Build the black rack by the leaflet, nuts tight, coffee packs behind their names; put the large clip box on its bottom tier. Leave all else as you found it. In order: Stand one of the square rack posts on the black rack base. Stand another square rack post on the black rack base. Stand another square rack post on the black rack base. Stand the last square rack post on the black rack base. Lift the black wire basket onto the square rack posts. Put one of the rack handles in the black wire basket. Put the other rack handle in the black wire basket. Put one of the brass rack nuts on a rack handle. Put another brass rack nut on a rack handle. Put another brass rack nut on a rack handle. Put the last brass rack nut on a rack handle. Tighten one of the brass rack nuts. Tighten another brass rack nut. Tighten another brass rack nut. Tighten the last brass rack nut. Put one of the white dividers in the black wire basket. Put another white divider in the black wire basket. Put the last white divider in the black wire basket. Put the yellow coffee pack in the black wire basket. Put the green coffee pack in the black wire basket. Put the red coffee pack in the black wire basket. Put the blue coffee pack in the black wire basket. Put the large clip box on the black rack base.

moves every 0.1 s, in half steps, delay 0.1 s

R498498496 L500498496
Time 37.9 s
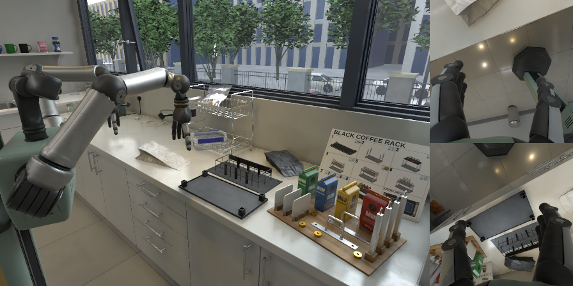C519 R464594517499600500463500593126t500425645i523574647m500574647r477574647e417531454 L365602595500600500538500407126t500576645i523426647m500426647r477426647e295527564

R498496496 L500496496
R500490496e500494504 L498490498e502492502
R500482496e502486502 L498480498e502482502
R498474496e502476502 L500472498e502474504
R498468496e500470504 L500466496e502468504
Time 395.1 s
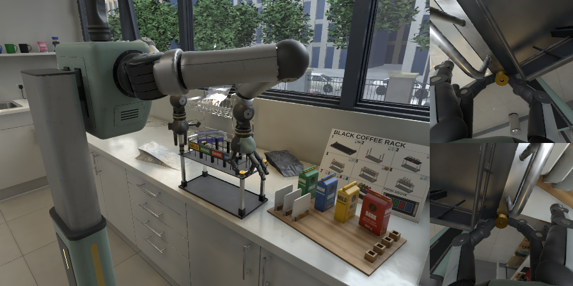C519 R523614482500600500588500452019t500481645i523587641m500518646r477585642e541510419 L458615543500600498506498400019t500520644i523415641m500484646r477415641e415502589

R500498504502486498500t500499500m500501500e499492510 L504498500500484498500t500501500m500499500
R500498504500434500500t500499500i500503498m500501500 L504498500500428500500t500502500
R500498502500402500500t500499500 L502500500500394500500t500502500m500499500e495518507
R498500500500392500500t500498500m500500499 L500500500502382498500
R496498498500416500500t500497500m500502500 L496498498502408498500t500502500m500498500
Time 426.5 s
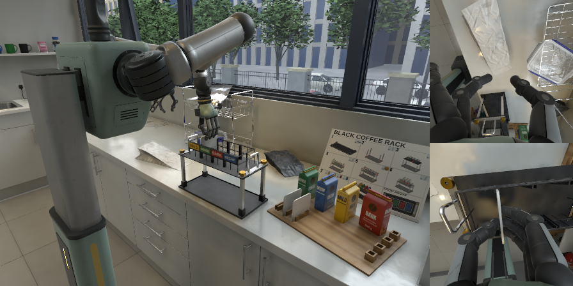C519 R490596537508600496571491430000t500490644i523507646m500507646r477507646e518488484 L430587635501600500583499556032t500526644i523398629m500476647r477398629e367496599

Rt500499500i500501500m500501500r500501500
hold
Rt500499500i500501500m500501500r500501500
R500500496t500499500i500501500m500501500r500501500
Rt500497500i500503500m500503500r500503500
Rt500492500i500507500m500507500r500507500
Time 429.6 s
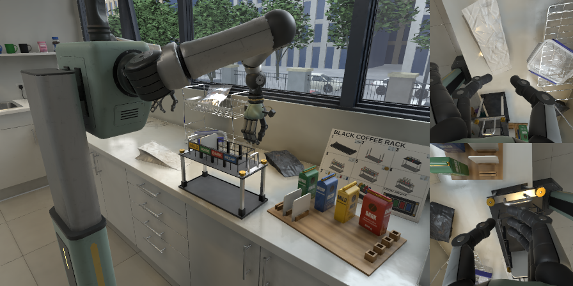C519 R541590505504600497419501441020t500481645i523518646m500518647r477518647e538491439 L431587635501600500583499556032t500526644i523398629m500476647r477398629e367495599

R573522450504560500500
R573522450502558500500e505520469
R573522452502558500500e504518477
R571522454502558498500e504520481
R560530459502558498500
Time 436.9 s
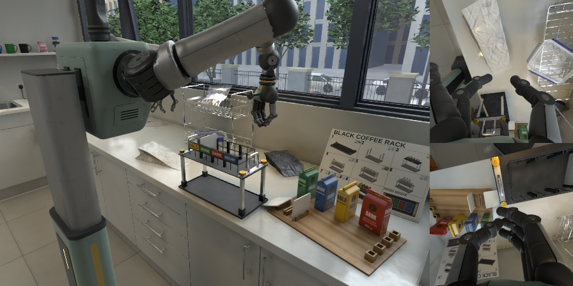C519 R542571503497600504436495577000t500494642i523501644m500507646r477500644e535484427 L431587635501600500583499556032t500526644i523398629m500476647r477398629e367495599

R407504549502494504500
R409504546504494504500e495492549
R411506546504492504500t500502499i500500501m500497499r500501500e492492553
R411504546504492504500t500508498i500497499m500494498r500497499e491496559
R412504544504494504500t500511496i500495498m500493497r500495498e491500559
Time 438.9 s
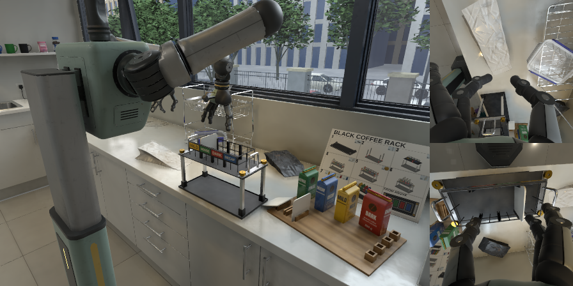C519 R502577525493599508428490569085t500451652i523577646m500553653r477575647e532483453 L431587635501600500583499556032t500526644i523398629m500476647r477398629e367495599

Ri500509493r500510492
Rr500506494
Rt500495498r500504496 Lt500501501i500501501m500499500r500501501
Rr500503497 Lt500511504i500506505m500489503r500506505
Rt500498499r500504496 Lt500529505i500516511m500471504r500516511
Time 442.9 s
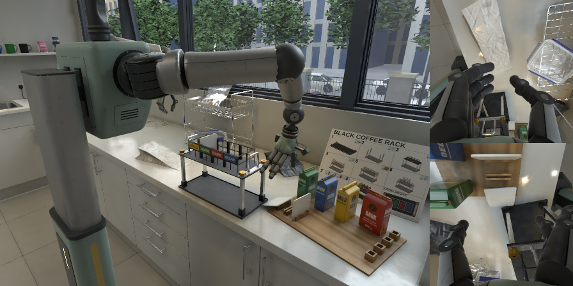C519 R565621497491599510422500437123t500429645i523601630m500570646r477603629e542512429 L431587635501600500583499556028t500524645i523479647m500479647r477479647e367495599

R498596498
R498586498
R496568500
R498542500
R498516498
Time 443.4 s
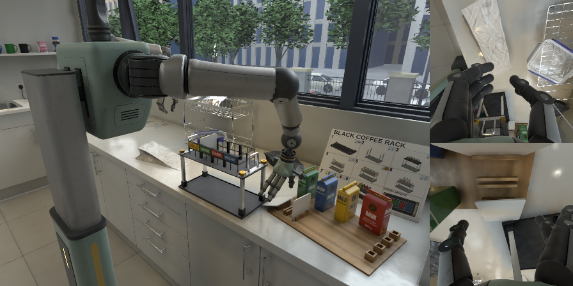C519 R564644497491599510422499437123t500429645i523601630m500570646r477603629e542527436 L431587635501600500583499556028t500524645i523478646m500478647r477478647e367495599

hold
hold
hold
R496516502
R493532507498502500500
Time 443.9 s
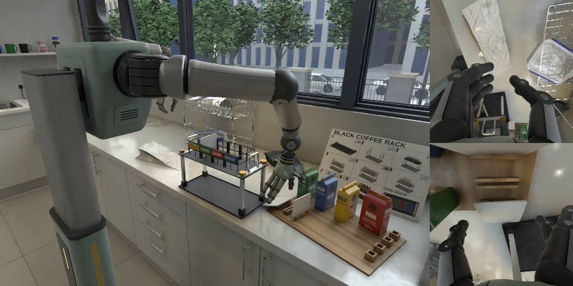C519 R564646497492599510422500437123t500429645i523601630m500570646r477603629e542528436 L431587635501600500583499556028t500524645i523478646m500478647r477478647e367495599

R491540507
R495538507500500498500
R496530500
R496520498
R498510498
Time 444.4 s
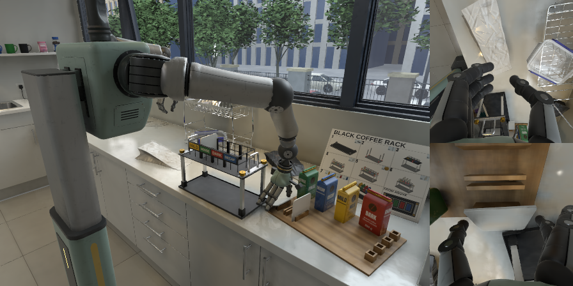C519 R563656499492599509422499438123t500429645i523601630m500570646r477603629e540534441 L431587635501600500583499556028t500524645i523478646m500478647r477478647e367495599

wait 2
Rt500502500m500498500
Rt500505500m500494500
Rt500509500m500491500
Rt500510500m500490500
Rt500509499m500495500
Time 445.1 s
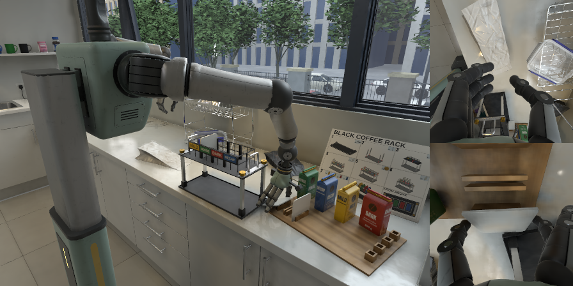C519 R563657499492599509422500438110t500435645i523601630m500562647r477603629e540535442 L431587635501600500583499556028t500524645i523478646m500478647r477478647e367495599

Rt500507499m500495500
Rt500500501m500496501
Rt500500502i500499501m500486502r500498502
Rt500506503i500496504m500478502r500495504
Rt500511503i500493506m500478501r500492506
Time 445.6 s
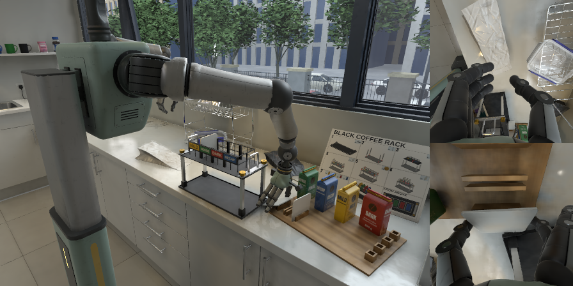C519 R563657499492599509422500438103t500438645i523601630m500558647r477602630e540535442 L431587635501600500583499556028t500524645i523478646m500478647r477478647e367495599

R500496498t500516501i500492506m500480499r500493506
R500482498t500517501i500494505r500494505
R500466496t500518501i500494504m500481499r500493505
R502458496t500514500i500493504
R501458494t500510500m500491500
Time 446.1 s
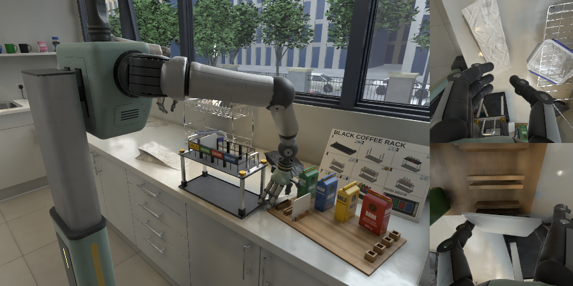C519 R563652498492599509422500438089t500441646i523591638m500548646r477591639e541533440 L431587635501600500583499556028t500524645i523478646m500478647r477478647e367495599

R501460494t500507500i500494504m500494501r500495503
R502466496t500505500i500494503m500496501e502478498
R500478498t500504500i500497501m500497501r500498501e500484504
Rt500503500i500502498m500498500r500502499
Rt500503500i500507496m500498500r500504497
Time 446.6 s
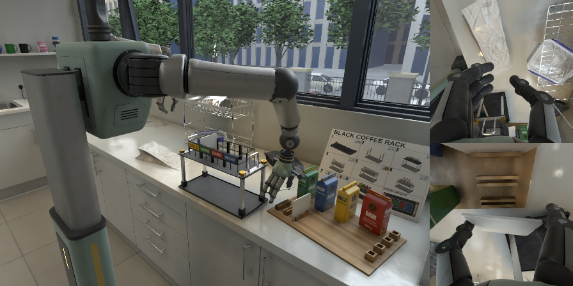C519 R564644498492599509422500438092t500440645i523582643m500550647r477586642e542527437 L431587635501600500583499556028t500524645i523478646m500478647r477478647e367495599

Rt500502500i500509495m500498500r500506496
Rt500504500i500509495m500496500r500506495
Rt500508501i500504497m500492501r500504497
Rt500510501i500497502m500489500r500496502
Rt500512501i500496503m500488500r500493504
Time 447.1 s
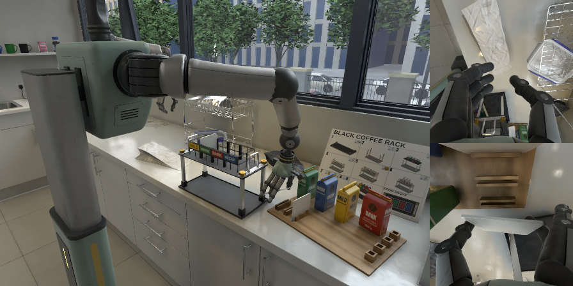C519 R564644498492599509422500438092t500441645i523594637m500551646r477592637e542527437 L431587635501600500583499556028t500524645i523478646m500478647r477478647e367495599

Ri500493504m500488500
Rt500510501r500494504
Ri500497502r500495503
R500494498i500495502r500494503 L502498496
R500476496i500495503r500494503 L512494485500506496500
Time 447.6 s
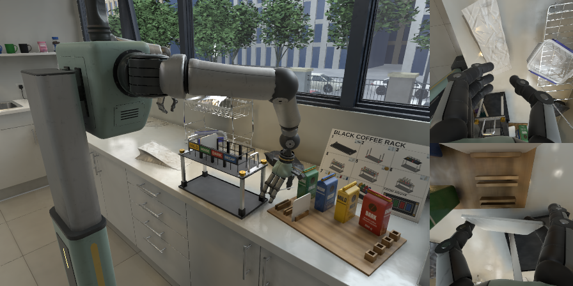C519 R564644498492599509422500438090t500441645i523586641m500549646r477584642e542527437 L431587635501600500583499556028t500524645i523478646m500478647r477478647e367495599

R501454494i500496502 L527490473499512490500
R501434494i500496502 L542486461500516484500
R501420494 L553484452500520480500
R501412494 L557482447498522480500
R500408498 L560484447498522480500
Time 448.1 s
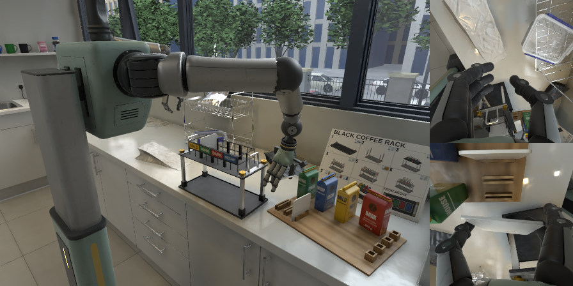C519 R565628496493599510422500438089t500442645i523580645m500549646r477578645e542520432 L442584626513599499589488543028t500524645i523478646m500478647r477478647e365496599

R500412504 L561484449498522478500
R503416512502500502500e498462498 L561484449498522478500
R507428525509500505500e497468510 L560484447498522478500
R510440537513500509500 L560484447498522478500e510500501
R514452553518498514500 L560482447498524478500
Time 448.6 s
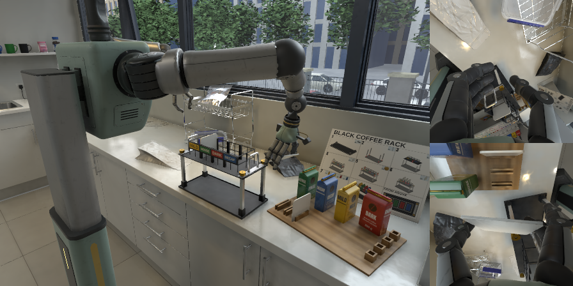C519 R566607501490599514422501438089t500442645i523579645m500549646r477578645e542509428 L460580611531595492593471524028t500524645i523478646m500478647r477478647e365497599

R517464562522496516500 L560482447498524478500
R515472567524498515500 L562484447498522478500
R511472565524498515500 L563484449500522478500
R505472560522498516500 L559484449500522478500
R500472558524498515500 L559482447498522478500
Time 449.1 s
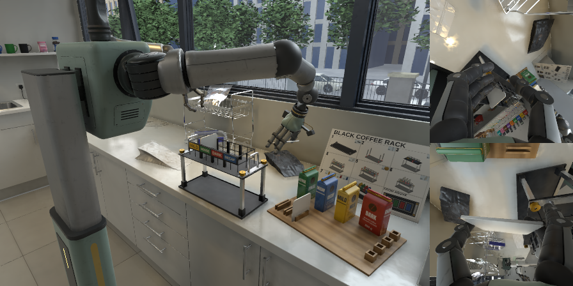C519 R570597518475591533423502436089t500442645i523579645m500549646r477578645e542509435 L478576597547587482588453505028t500524645i523478646m500478647r477478647e369498600

R498474553524498515500 L560482447498524478500
R493474547524498515500 L561482449498524478500e534510502
R489474542524498515500 L561484449498522478500e538508500
R482474536526498513500 L561484449498522478500e540512500
R473474531526500513500 L562484447498524478500e546514499
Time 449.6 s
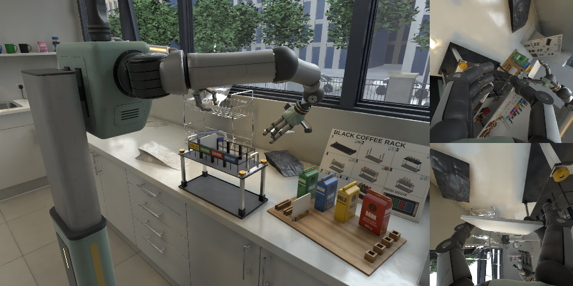C519 R568590533462577551424505435089t500442645i523579645m500549646r477578645e542513441 L495571583558576469577437488028t500524645i523478646m500478647r477478647e376501601

R469472526524500515500 L562482447500522478500
R464472520524498515500 L560484447500522478500
R460474517524498515500 L561484451498522478500
R455476513524500515500 L561484451498522478500
R451474510526500515500 L561484449498522478500
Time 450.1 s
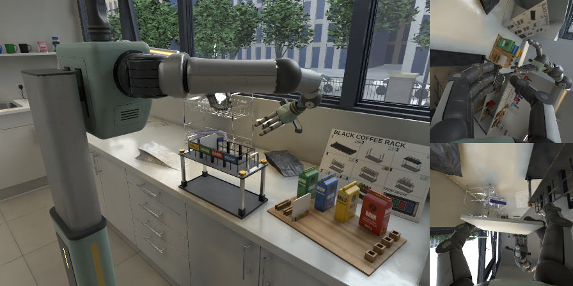C519 R559583540451558566424509436089t500442645i523579645m500549646r477578645e542520434 L514567568563563455558423474028t500524645i523478646m500478647r477478647e389505600

R448474504526498513500 L559484449498522478500
R448474502524498513500 L555486452498520480500
R458478501519500512500 L542488463498516484500
R468484502513500509500 L529490475499512488500
R480490502507498505500 L513494489
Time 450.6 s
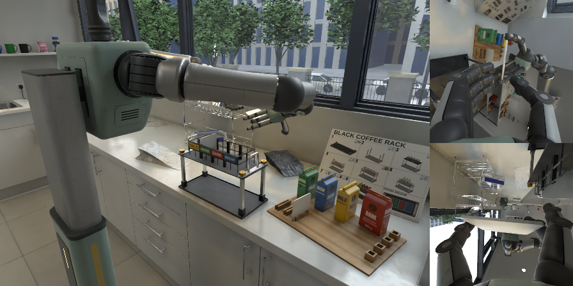C519 R547576541446538575423512438089t500442645i523579645m500549646r477578645e541530422 L529563556563551442538414466028t500524645i523478646m500478647r477478647e403510596

hold
R494498501502500500500
hold
hold
R498498498
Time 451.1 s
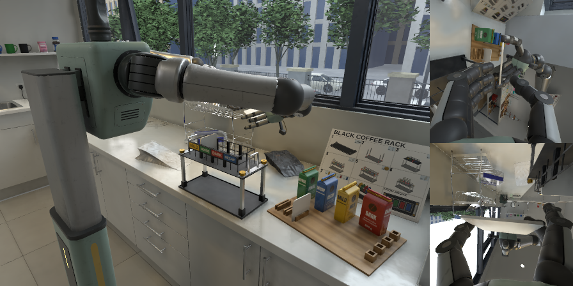C519 R546576541445535575423513437089t500442645i523579645m500549646r477578645e541531421 L530563555563550441537413466028t500524645i523478646m500478647r477478647e405511596

hold
hold
R496500500 L494498503
hold
hold
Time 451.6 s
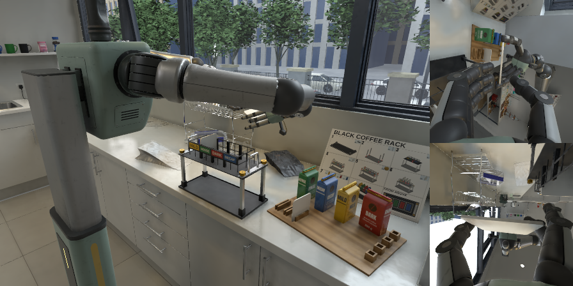C519 R546576541445535576423513438089t500442645i523579645m500549646r477578645e541532421 L530563555563550441537414466028t500524645i523478646m500478647r477478647e405511596

hold
L507508489498500496500
L516518482495500494500
L520522478
L518518480498500496500
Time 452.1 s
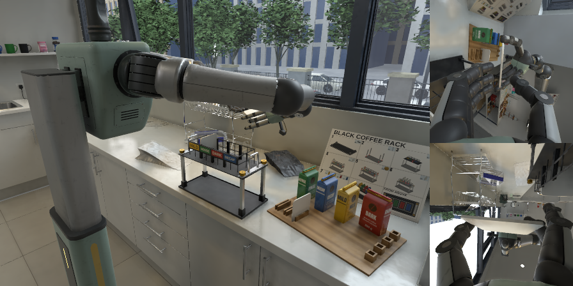C519 R546576541445535576423513438089t500442645i523579645m500549646r477578645e541532421 L532566553564548440535412468028t500524645i523478646m500478647r477478647e407513595

L516514482
L512512483
L510508485
L510508485
L505506491
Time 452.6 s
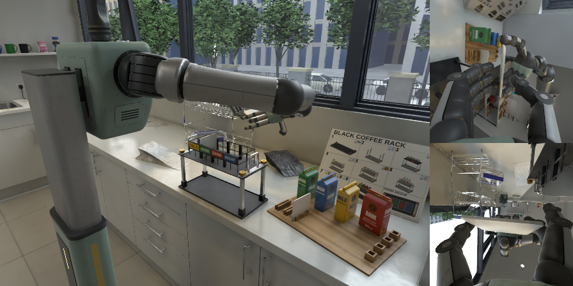C519 R546576541445535576423513438089t500442645i523579645m500549646r477578645e541532421 L537570548565546440534411468028t500524645i523478646m500478647r477478647e412517593

L500502496
hold
Lt500498500i500501500m500502500r500502500
Lt500495500i500505500m500505500r500505500
Lt500495500m500505500r500505500
Lt500495500i500505500m500506500r500505500
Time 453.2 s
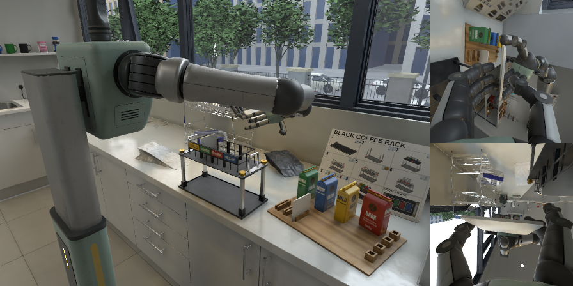C519 R546576541445535576423513437089t500442645i523579645m500549646r477578645e541532421 L538570547565546440534411468023t500522645i523480646m500481647r477480647e413518592

Lt500495500i500505500m500506500r500505500
Lt500495500i500505500m500506500r500505500
Lt500495500i500505500m500506500r500506500
Lt500495500i500505500m500506500r500506500
Lt500495500i500505500m500506500r500506500
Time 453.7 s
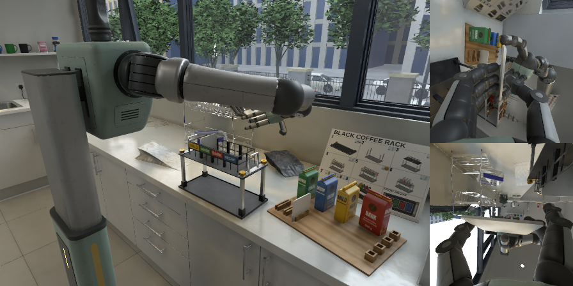C519 R546576541445535576423513438089t500442645i523579645m500549646r477578645e541532421 L538570547565546440534411468008t500515645i523487647m500489647r477488647e414518592

L496498500t500495500i500505500m500506500r500506500
Lt500495500i500505500r500506500
Lt500500499i500505500m500501499
Lt500497498i500501499m500503498r500502498
Lt500492496i500502498m500506497r500504497
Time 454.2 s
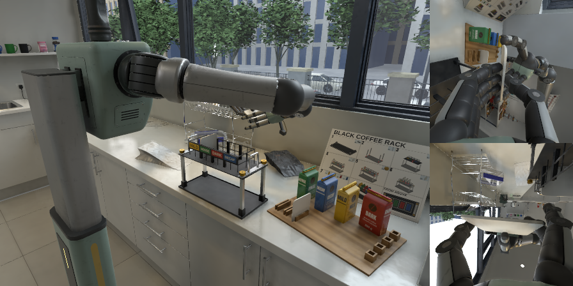C519 R546576541445535576423513438089t500442645i523579645m500549646r477578645e541532421 L538570547565546440534411468002t500513645i523493647m500493647r477494648e413518592

Lt500486494i500503498m500507497r500505497
Lt500486494i500504498m500507497
Lr500506497
Li500505498
Lm500508497
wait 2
Rt500505501m500495501
Rt500499500m500500501
Rm500501500
